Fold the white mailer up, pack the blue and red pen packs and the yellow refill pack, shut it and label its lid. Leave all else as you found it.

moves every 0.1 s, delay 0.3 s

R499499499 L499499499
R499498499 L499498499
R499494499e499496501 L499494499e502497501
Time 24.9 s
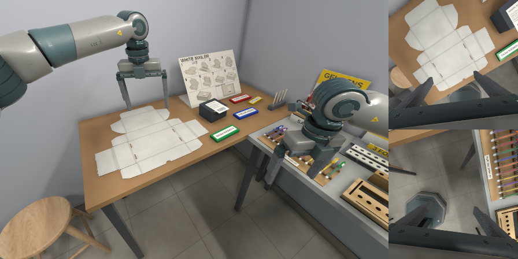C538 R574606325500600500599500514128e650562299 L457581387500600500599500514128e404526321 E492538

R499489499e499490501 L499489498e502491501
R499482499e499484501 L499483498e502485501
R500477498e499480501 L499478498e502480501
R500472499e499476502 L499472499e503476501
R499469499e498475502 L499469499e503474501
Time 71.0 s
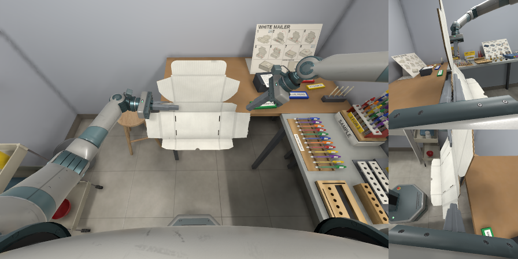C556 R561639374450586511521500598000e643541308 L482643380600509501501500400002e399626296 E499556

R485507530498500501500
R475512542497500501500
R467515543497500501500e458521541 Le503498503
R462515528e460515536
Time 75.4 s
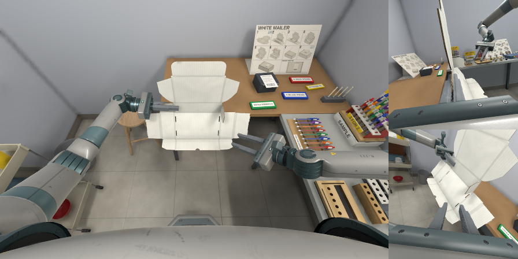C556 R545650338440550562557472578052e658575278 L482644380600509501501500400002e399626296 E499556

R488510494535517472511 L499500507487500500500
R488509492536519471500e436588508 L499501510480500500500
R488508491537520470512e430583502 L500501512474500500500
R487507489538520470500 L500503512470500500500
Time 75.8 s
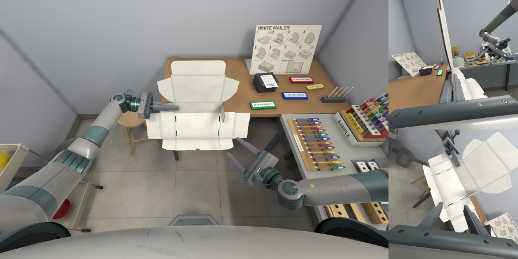C556 R542654334458535584548430553076e650594278 L482645381600509501501496400002e400626297 E499556

R486506488537519471511e433567479 L500504511468500500500
R487505488532517474500e446555467 L500504509468500500500
R489504489525514479506e459542463 L500504506470499500500
R493502492515509487500e476524475 L501502504474499500500
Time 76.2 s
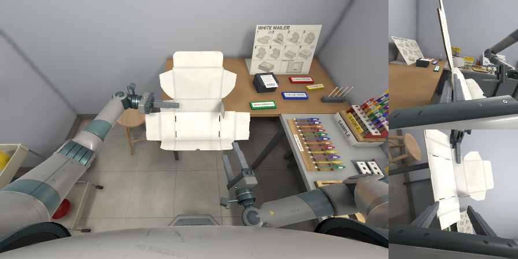C556 R537657331488498599521402500099e622628277 L482646386600508498501460408002e404621305 E499556

L501503501479500500500
L500501501487500500500
hold
hold
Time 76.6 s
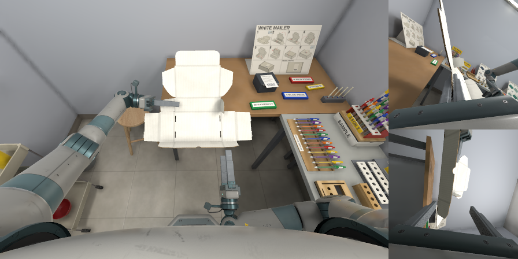C556 R534658328498476597501403476105e612639268 L483647388600507496502434425002e407619309 E499556

R500499499 L500498498500500499500
hold
hold
R500496515501500500500
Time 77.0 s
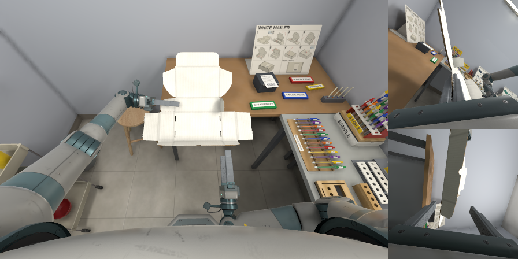C556 R534659328499476597500403476105e612639267 L482648388600507496502428430002e408618310 E499556

R500492531502499500500
R500488548503499500500
R500487555503499500500e498489531
R499485559503500500500e496488534
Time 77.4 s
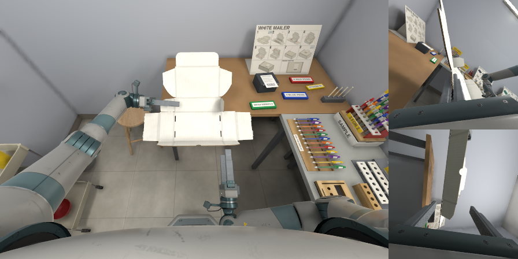C556 R534658333499475597500403475105e612639269 L482648388600506496501428430002e408618310 E499556

R499484559503500500495e494488534
R499484554e495488530
R500484547e497488526
R500486533499500500500 L501497497505500500500
